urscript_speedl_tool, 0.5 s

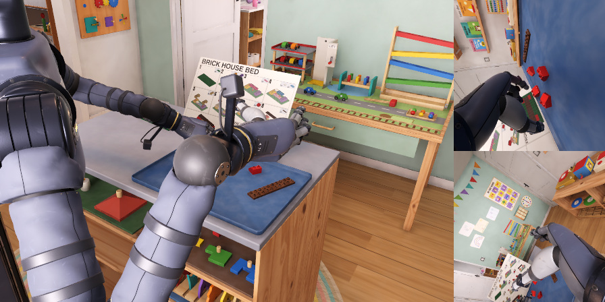R 77 247 623, 0 -3 100, 98 19 1, 96, tips 15 -12 123, 21 106 124, 4 106 125, -13 107 122, -28 104 102. L -48 573 1108, 50 64 58, -76 0 65, 53, tips 15 0 124, 15 -93 126, 6 -43 74, -10 -41 66, -22 -39 59. Base. Camera 1421, 1 47 88, 100 -2 0

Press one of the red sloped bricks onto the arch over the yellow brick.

speedl(in_tool([0.000, 0.000, 0.000, 0.00, 0.00, 0.00]), a=5) # right
rq_move(0) # right
set_thumb([0.000, 0.000, 0.000]) # right
set_index([0.000, 0.000, 0.000]) # right
set_middle([0.000, 0.000, 0.000]) # right
set_ring([0.000, 0.000, 0.000]) # right
set_little([0.000, 0.000, 0.000]) # right
speedl(in_tool([0.030, -0.115, -0.012, 0.31, 0.01, 0.27]), a=5) # left
rq_move(115) # left
set_thumb([0.000, 0.000, 0.000]) # left
set_index([0.000, 0.000, 0.000]) # left
set_middle([0.000, 0.000, 0.000]) # left
set_ring([0.000, 0.000, 0.000]) # left
set_little([0.000, 0.000, 0.000]) # left
set_base([0.000, 0.000, 0.000])
